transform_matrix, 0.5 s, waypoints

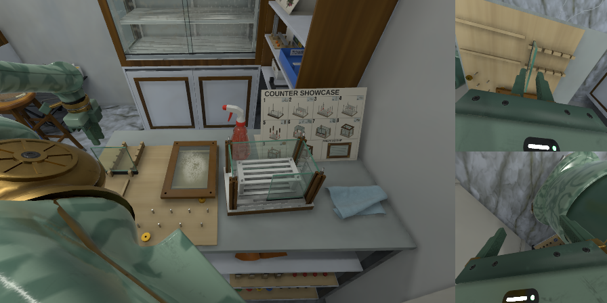R -9 -254 641, 1 0 -100, -32 95 -1, 110. L 161 735 1057, 0 -1 -100, 71 70 -1, 22. Base. Camera 86 57 1517, 51 49 -71, 69 -72 0
right matrix: -0.947 -0.322 0.012 -0.009 -0.322 0.947 -0.003 -0.254 -0.010 -0.006 -1.000 0.641; gripper: 0.110
left matrix: -0.704 0.710 -0.001 0.161 0.710 0.704 -0.012 0.735 -0.008 -0.010 -1.000 1.057; gripper: 0.022
base: 0.000 0.000 0.000

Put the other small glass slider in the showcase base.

right matrix: -0.947 -0.322 0.011 -0.009 -0.322 0.947 -0.003 -0.254 -0.010 -0.006 -1.000 0.641
left matrix: -0.699 0.715 0.001 0.163 0.715 0.699 0.005 0.735 0.003 0.004 -1.000 0.994
